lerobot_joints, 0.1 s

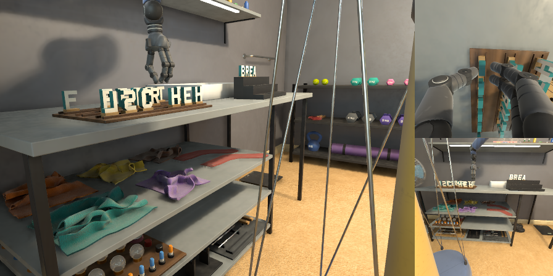R joints 84 24 -111 84 -69 0 -34, 799 -111 915, -6 -1 -100, -100 -7 6, 24, tips 0 -24 177, 15 22 178, -15 23 178. Torso joints 907. Base. Camera -118 645 906, 64 -74 -21, -76 -65 -2
{"j1.pos": 84.5, "j2.pos": 23.7, "j3.pos": -110.8, "j4.pos": 83.6, "j5.pos": -68.8, "j6.pos": -0.3, "j7.pos": -33.7, "grip.pos": 16, "thumb_x.pos": 0.0, "thumb_y.pos": -23.7, "thumb_z.pos": 176.6, "index_x.pos": 15.2, "index_y.pos": 22.4, "index_z.pos": 178.2, "middle_x.pos": -15.2, "middle_y.pos": 22.7, "middle_z.pos": 178.3, "t1.pos": 906.6, "forward.pos": 0.0, "left.pos": 0.0, "turn_left.pos": 0.0}

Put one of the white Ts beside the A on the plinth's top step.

{"j1.pos": 84.1, "j2.pos": 23.8, "j3.pos": -110.9, "j4.pos": 83.7, "j5.pos": -68.3, "j6.pos": -0.7, "j7.pos": -33.8, "grip.pos": 16, "thumb_x.pos": 0.0, "thumb_y.pos": -24.0, "thumb_z.pos": 176.6, "index_x.pos": 15.2, "index_y.pos": 22.1, "index_z.pos": 178.2, "middle_x.pos": -15.2, "middle_y.pos": 21.9, "middle_z.pos": 178.3, "t1.pos": 906.6, "forward.pos": 0.0, "left.pos": 0.0, "turn_left.pos": 0.0}
